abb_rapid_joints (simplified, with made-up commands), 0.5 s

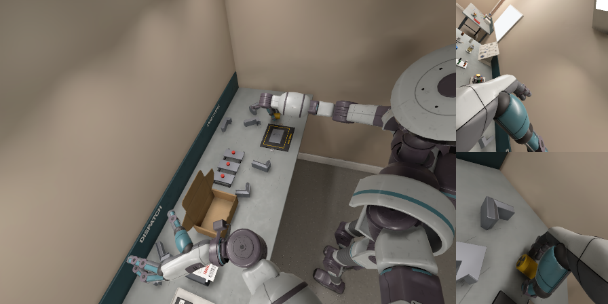R joints 51 34 -37 70 9 -103 76, 746 -477 34, -23 -9 -97, 34 -94 0, 62, tips 21 17 153, 33 99 155, 9 99 154. L joints 78 114 -57 136 -150 62 -11, 497 610 620, 99 -5 -15, -3 -99 10, 119, tips 21 14 152, 30 -130 154, 6 -130 154. Torso joints 565. Base. Camera 135 607 1204, 47 -43 -77, -80 -58 -17
T_ROB_R: MoveAbsJ [50.7,33.7,-37.5,70.2,8.7,-102.6,75.9], v10, fine, tool0;
T_ROB_R: g_MoveTo 61.7;
T_ROB_R: Set_thumb [21.4,17.2,153.1];
T_ROB_R: Set_index [33.5,99.1,154.8];
T_ROB_R: Set_middle [9.3,99.3,154.4];
T_ROB_L: MoveAbsJ [77.6,113.6,-57.0,136.3,-150.3,61.6,-11.0], v10, fine, tool0;
T_ROB_L: g_MoveTo 119.0;
T_ROB_L: Set_thumb [21.4,13.5,151.9];
T_ROB_L: Set_index [29.9,-129.6,153.6];
T_ROB_L: Set_middle [5.7,-130.1,154.5];
Set_torso [565.0];
Set_base [0.0,0.0,0.0];

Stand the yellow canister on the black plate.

T_ROB_R: MoveAbsJ [51.9,32.5,-39.1,66.9,7.9,-102.6,73.8], v30, fine, tool0;
T_ROB_R: g_MoveTo 61.9;
T_ROB_R: Set_thumb [21.7,16.8,153.5];
T_ROB_R: Set_index [33.4,99.2,154.8];
T_ROB_R: Set_middle [9.2,99.4,154.3];
T_ROB_L: MoveAbsJ [77.6,113.6,-57.0,136.2,-150.4,61.5,-11.0], v10, fine, tool0;
Set_base [0.2,0.0,0.0];
